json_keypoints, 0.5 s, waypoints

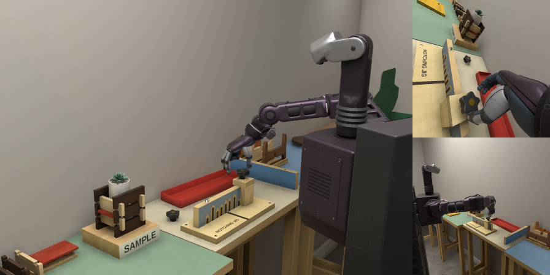R 522 -49 126, 0 0 -100, 47 88 0, 46, tips 14 7 104, 20 66 105, 5 66 105, -8 34 53, -18 32 48. Base. Camera -636 802 641, 81 -51 -28, -53 -85 1
{"arm": {"points": [522.1, -48.5, 245.7, 506.3, -77.9, 125.7, 537.5, -19.5, 125.6], "thumb": [14.1, 7.3, 104.2], "index": [19.9, 66.1, 105.3], "middle": [5.4, 66.2, 105.3], "ring": [-7.9, 33.5, 53.2], "little": [-17.8, 32.2, 47.7]}, "base": [0.0, 0.0, 0.000]}

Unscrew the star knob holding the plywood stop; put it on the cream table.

{"arm": {"points": [528.7, -16.5, 246.0, 510.4, -38.3, 125.8, 547.2, 6.5, 126.1], "thumb": [11.2, 15.8, 104.1], "index": [19.9, 65.9, 105.3], "middle": [5.5, 66.1, 105.4], "ring": [-7.9, 33.6, 54.5], "little": [-17.4, 31.9, 48.3]}, "base": [-0.1, -0.1, -0.001]}
